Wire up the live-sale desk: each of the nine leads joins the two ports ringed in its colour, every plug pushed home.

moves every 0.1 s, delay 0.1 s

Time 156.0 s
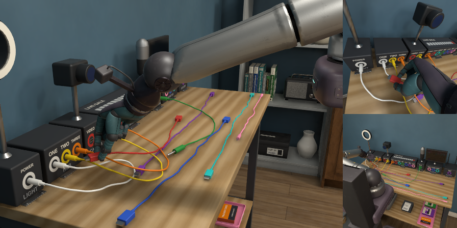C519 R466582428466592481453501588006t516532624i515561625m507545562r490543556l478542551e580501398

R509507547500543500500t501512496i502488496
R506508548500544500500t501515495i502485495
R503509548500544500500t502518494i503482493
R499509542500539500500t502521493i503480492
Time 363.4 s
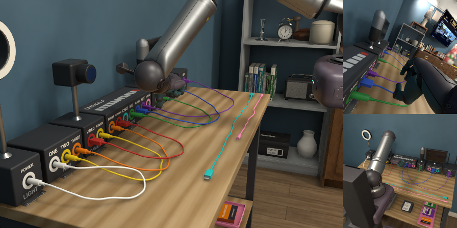C519 R500579517499585552544454577013t517527606i517567608m507543574r490540566l479539559e543483495

hold
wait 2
Rt501499503i499502504
Rt501490512i498512514
Rt501476517i498527516
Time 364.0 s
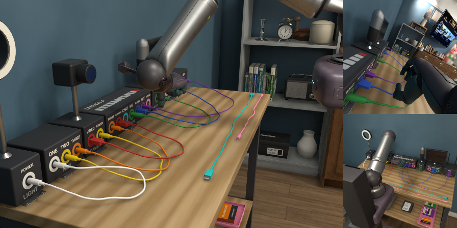C519 R501579517500585552544453577014t517527607i517567609m507543574r490540566l479539559e543482496

Rt499467513i499530511
Rt498472505i500523502
Rt498484499i501512498
hold
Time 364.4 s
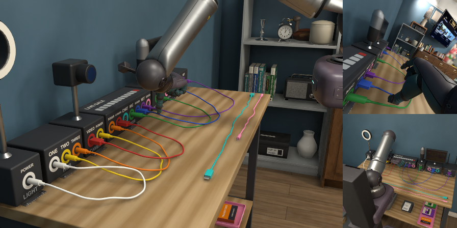C519 R501579517500585552544453577064t517494625i515602625m507543574r490540566l479539559e543482495

Rt499498499i500503499
hold
hold
hold
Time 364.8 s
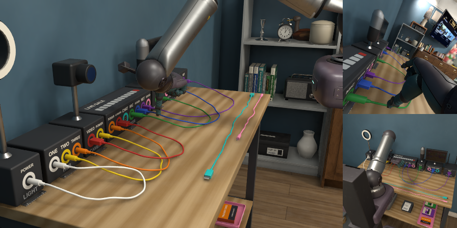C519 R501579517500585552544453577071t515488623i515604624m507543574r490540566l479539559e543482495

R509500508499504501500t500506501i500496501
R518500518497508502500t500518502i500488502
R531501532496514503500i500488501
R542501542494519504500t500513500i500493499
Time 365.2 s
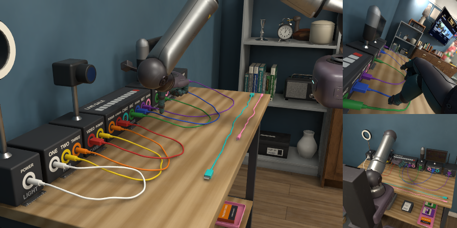C519 R504579520502586551549455575054t515499624i515594627m507543574r490540566l479539559e544482497

R552502551494524506500t500512500
R558502557493527507500t500513500i500494499
R561502561494528508500t500513500i500489500
R563502562494529508500t500510500i500488500
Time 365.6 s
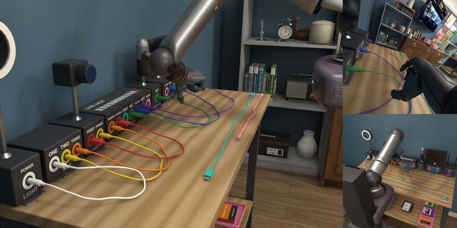C519 R521580537508590543570464562035t515515625i515586626m507543574r490540566l479539559e551477510

R563502561495529509500t500509500i500489500
R563503561496529509500i500488500
R563503561497529510500t501509498i501488498m500500499r500500499
R563503561497529510500t500502500i500496500m499500500r500501500
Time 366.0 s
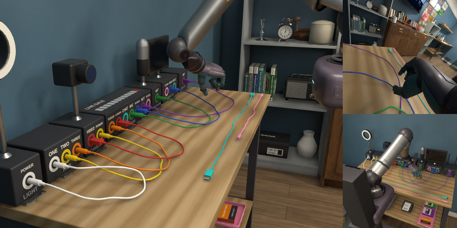C519 R542581557512593534590475536017t515525625i515571626m507543574r490540566l479539559e565472525

R564503561498529510500t501512497i501487497m500500499r500500499l500501499
R564502560499529510500t502525491i503475491m500500497r500500497l501501498
R564502560501528510500t499496501i499502501m500500501r500500501l500500501
R561503558502528510500t499487503
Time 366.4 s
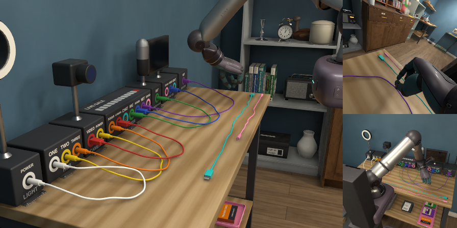C519 R563582578511595528599487504000t516542620i517552621m506543572r490540564l479539558e580470537

R555505552502525509500r500500502
R546508543502521507500
R533512530502516506500
R522514519502512504500
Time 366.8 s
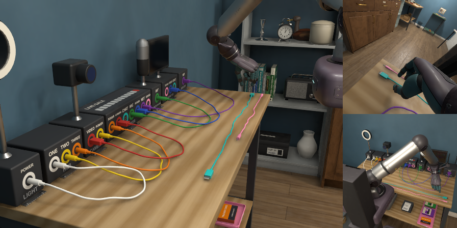C519 R581585595510596527597497476014t515526624i515567626m506543574r490540566l478539560e594472546

R511510509
hold
R501501500
hold
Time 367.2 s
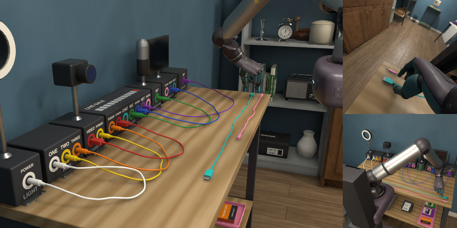C519 R585588598509596528595500468014t515526624i515567626m506543574r490540566l478539560e597476549

hold
hold
hold
R500499498
R499499497
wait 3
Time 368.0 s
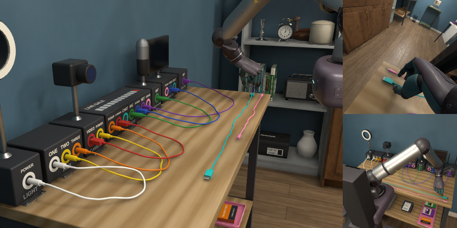C519 R584588598509596528595500468014t515526624i515567626m506543574r490540566l478539560e597476549

hold
R503504503
R505509507500501500500
R506514509
R506516509500502500500
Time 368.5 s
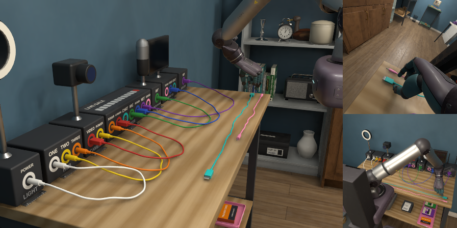C519 R585589599509596528595500468014t515526624i515567626m506543574r490540566l478539560e597477549

R505516507
R504515504
R502512501
R501509499
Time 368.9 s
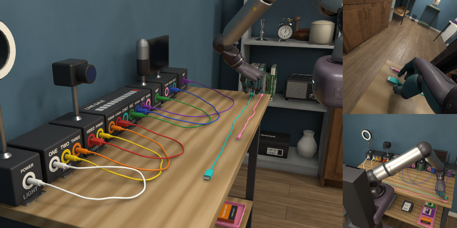C519 R586595602510596527594500466014t515526624i515567626m506543574r490540566l478539560e596482552

hold
hold
hold
Rt500505500i501494500
hold
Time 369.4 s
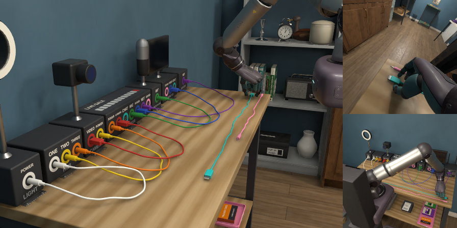C519 R586597602510596528594500466014t515526624i515567626m506543574r490540566l478539560e596484552

R500502499i501493499
Rt499504500i500492499
Rt500503500
Ri500497499
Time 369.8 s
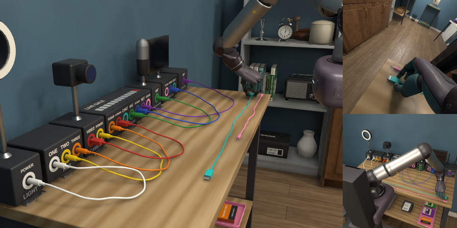C519 R586597602510596528594500466006t515531624i516560625m506543574r490540566l478539560e596484552

Rt501512496i502487495m500500497r500500498l501501498
Rt502522491i504478490r500500497
Rt503525490i505476489m500500497r500500497l501500497
Rt503525490i505476489m500500497r500500497l501500497
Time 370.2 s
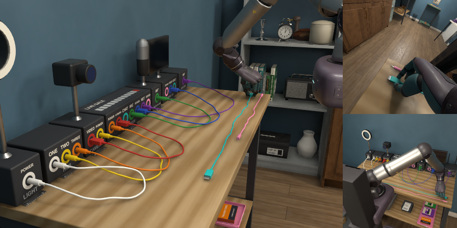C519 R586597602510596528594500466003t515532624i516558625m506543572r490540565l479540558e596484552

R502500498m500500497r500500497
Rt502524490m500500497r500500497l500500498
Rm500500497r500500497l500500498
hold
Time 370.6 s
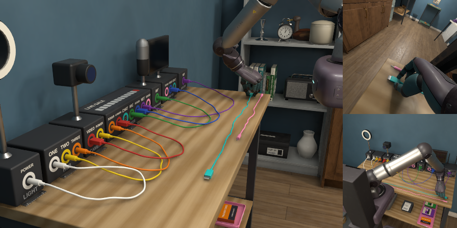C519 R586597602510596528594500466003t516533624i516558625m506544569r490540561l479540555e596484552

R501498499m500500497r500501497l500501498
R501496499
R501493499t502521492i504479491m500500497l500501498
R500490499t501513496i502486495m500500497r499501498l500501498
R500484499t501510497i502489496m500501498
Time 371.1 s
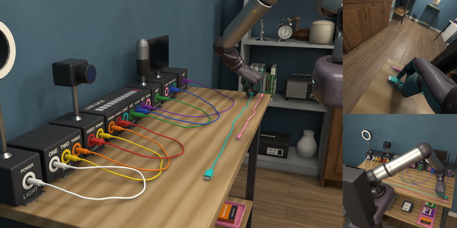C519 R586596602510596527594500466003t515533623i516558625m506544565r490541558l479541552e596483552

R500476499r500501499l500501499
R501467499500497500500r500502499
R501460499500493500500
R499452499500484500500
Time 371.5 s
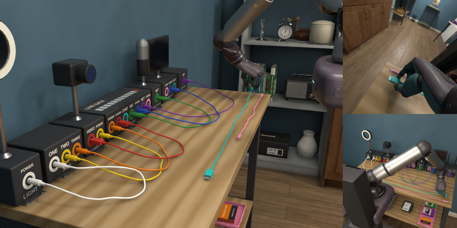C519 R586589602510596528594500467004t515532624i516558625m507545563r490542556l478542551e597478550

R495445498500474500500
R481449496500464500500
R461464494500458500500
R442482493500455500500
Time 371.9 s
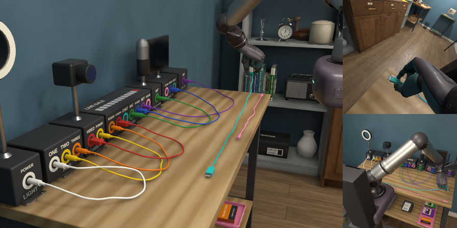C519 R584573602502596529600500492004t515532624i516558625m507545563r490543555l478542551e601464542

R431494492500454500500
R428499492500454500500
R427502492500454500500
R429508492500454500500t501514496i502487495
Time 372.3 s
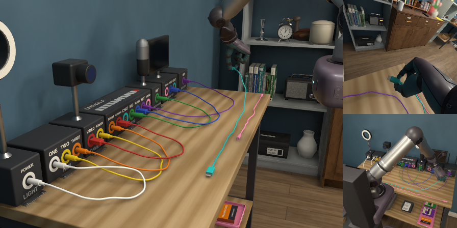C519 R563569600487596526590500543004t515532624i516558625m507545563r490543555l478542551e598459537

R432518493500454501500t502517495i503484494
R441526494500458501500t502519494i503482493
R453530495500464501500t502522492i503479491
R462532497501475501500t503523491i504477490
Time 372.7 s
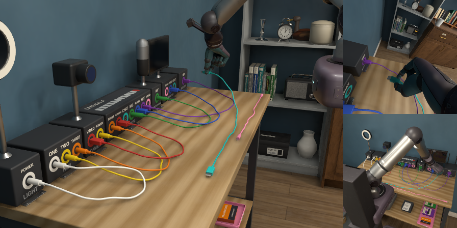C519 R539574597477596516556500583004t515533624i517558625m507545563r490543555l478542551e593461538

R464534500501486501500t503524490i501475488
R466531502t507523490
R469523504t507521492i503479491
R478513504t506518494i502482493
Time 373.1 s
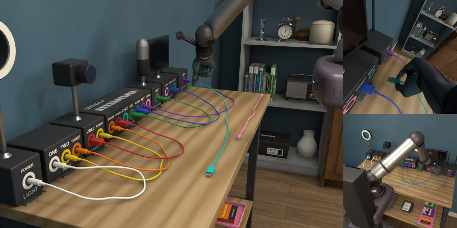C519 R526585597473596510536500593003t513533623i517558625m507545563r490543555l478542551e587470541

Rt505510497i498489496m500500499
hold
Rt504510497i501489496
hold
